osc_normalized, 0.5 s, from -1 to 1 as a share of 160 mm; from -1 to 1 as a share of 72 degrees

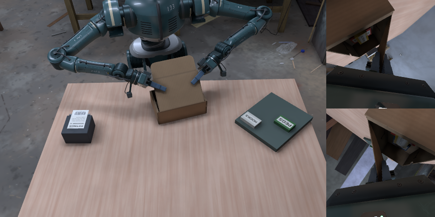R 405 -48 930, 35 84 -41, -70 -5 -71, 9. L 396 97 931, 45 -80 -40, 70 3 71, 8. Base. Camera 1448 -195 1896, -69 9 -72, 20 98 -6

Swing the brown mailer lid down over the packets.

[-0.021, 0.000, -0.017, 0.000, -0.036, -0.003, 0.91, -0.088, 0.154, -0.006, 0.000, -0.037, -0.005, 0.60, 0.000, 0.000, 0.000]
